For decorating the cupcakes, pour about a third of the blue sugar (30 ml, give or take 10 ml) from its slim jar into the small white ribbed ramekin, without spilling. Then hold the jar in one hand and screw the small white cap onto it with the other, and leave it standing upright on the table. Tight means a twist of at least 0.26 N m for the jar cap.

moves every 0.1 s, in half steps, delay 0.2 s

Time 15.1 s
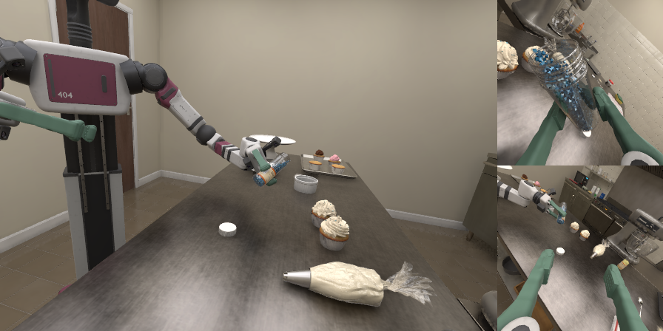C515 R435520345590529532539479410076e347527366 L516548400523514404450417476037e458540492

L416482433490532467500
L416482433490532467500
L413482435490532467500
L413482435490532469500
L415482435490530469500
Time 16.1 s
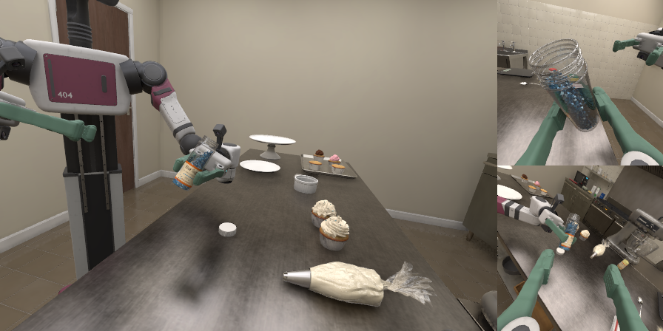C515 R435520345590529532539479410076e347527366 L469539363466499406412464532037e450545461

L418484442490526469500
L427484450492524472500
L441488461493520476500
L457492473495514483500
L478496487498506491500
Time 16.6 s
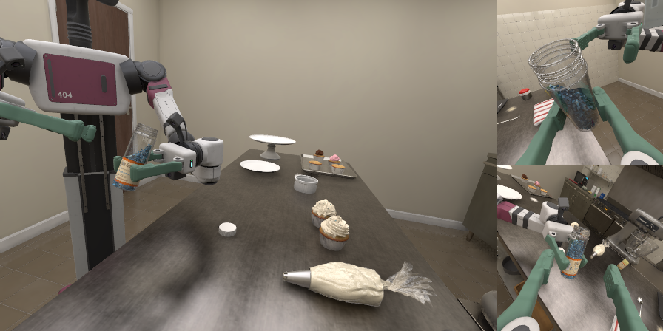C515 R434520345590529532539479410076e347527366 L446534346444503418417495556037e446539442

hold
L502498500
hold
hold
hold
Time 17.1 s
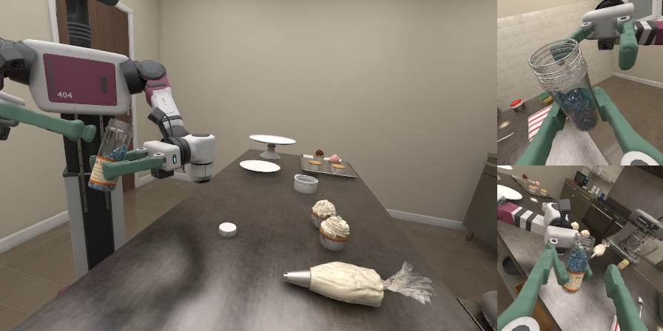C515 R435520345590529532539479410076e347527366 L440533342439506421421503561037e445537437

hold
hold
R525508509500500500460
R547516518500500500460
R553518521500500500460
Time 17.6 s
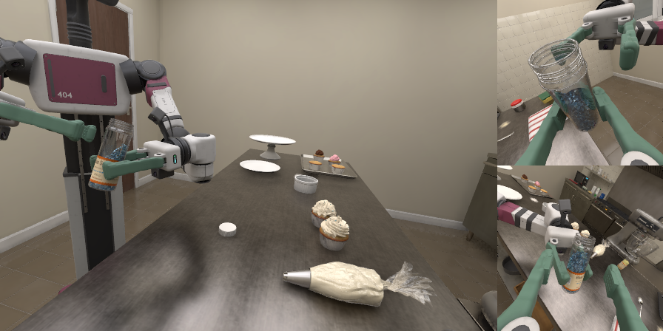C515 R435520345590529533539479410076e347527366 L440533342439506421421503561037e445537437

R545516518
R532510513500500500460
R521506508500500500463
hold
R502500500
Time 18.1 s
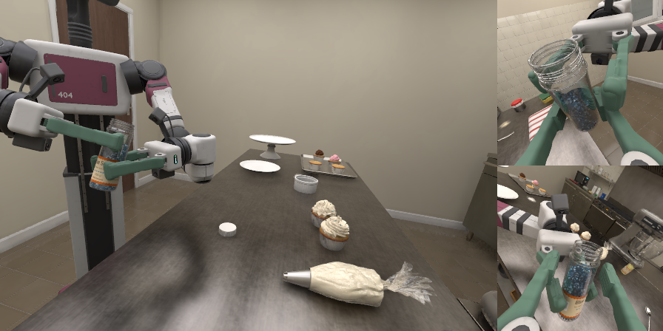C515 R447524350590528533539480410057e355525370 L440533342439506421421503561037e445537437

hold
hold
hold
L500498502500500500540
L500498500500500500540
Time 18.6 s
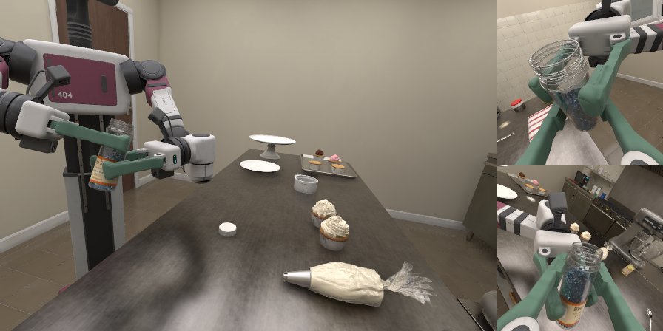C515 R448524350590528533539480410036e356524370 L440533342439506421421503561037e445537437

R498500500 L500500500500500500540
L500500500500500500540
L500500502500500500540
L498500502500500500540
L500500500500500500540
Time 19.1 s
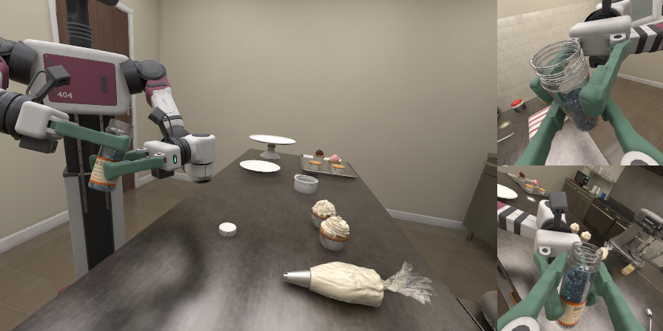C515 R448524350590528533539480410036e356524370 L440533342439506421421504561045e445537437

L500500500500500500538
hold
hold
hold
hold
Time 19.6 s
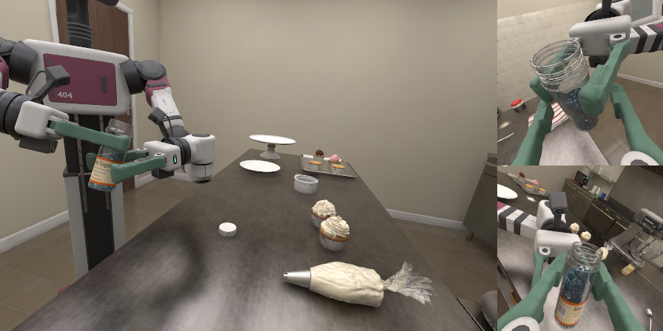C515 R448524350590528533539480410036e356524370 L440533342439506421421504561089e445537437

L509498514
L527496536
L545498556509496504500
L555504569527490510500
L558514565541484517500
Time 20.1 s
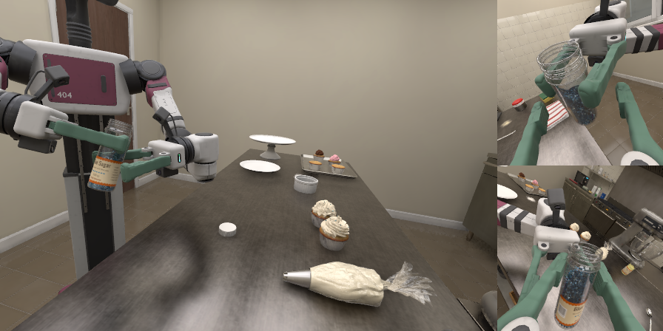C515 R448524350590528533539480410036e356524370 L443533346439507421421504561100e446538440

L555526550552474525500
R502508490496506499500 L553534531557466528500
R506526473488514500500 L549538520555460530500
R510538461482520500500 L546538514553456531500
R512542460480522500500 L547536512551454531500
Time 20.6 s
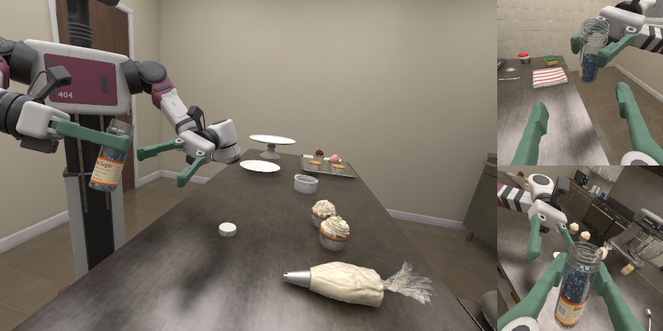C515 R449525349591529531538478410036e356525371 L459538361452530417413467538100e456539456

R510540463480522500500 L545534511549452531500
R509534467482520500500 L543534511547450530500
R505522477488514500500 L540532512547448530500
L538532516545446528500
L535530518544444525500
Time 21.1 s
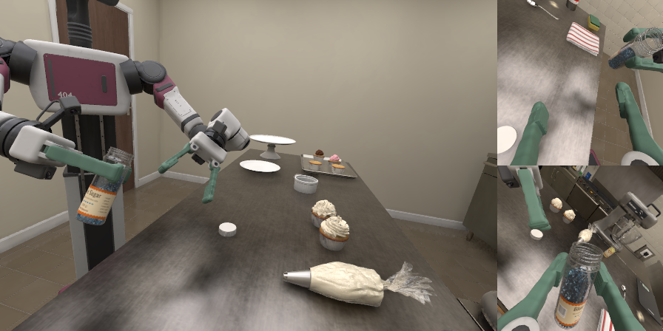C515 R451536339594532508520462410036e355529373 L471548364476559423425438476100e461535458

L536530522544442525500
R500500500500500500504 L536530524544442524500
R500500500 L533528527543442521500
L529528528541440521500
L525526528541438519500
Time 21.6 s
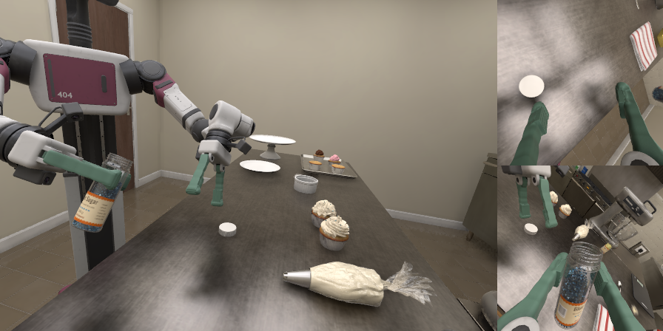C515 R452537338595532504518460410036e355529374 L482557370494584446470447421100e463529452

L521524527539438516500
L517524526536438514500
L514522521533442509500
L511520517527448506500
L508516512522456503500
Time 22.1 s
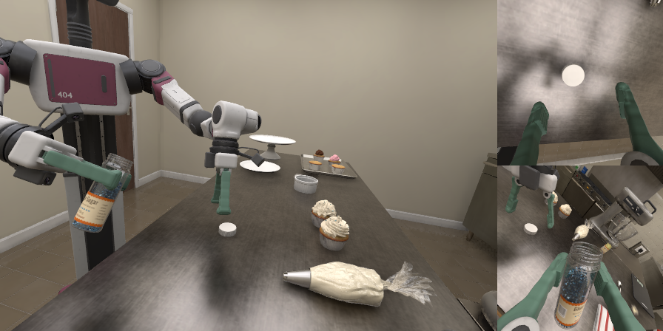C515 R452537338595532504518460410036e355529374 L489565377500598480531481407100e463521442

L505512507516466501500
L501506504508478500500
L502502502
hold
hold
